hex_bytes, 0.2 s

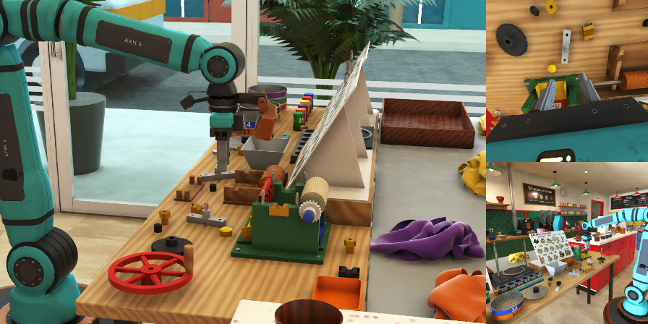R -41 483 1551, 0 100 -1, 8 1 100, 45. Base. Camera 1414, 0 30 96, 100 -1 0

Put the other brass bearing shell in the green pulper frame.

93E96D95D800800800982800800800
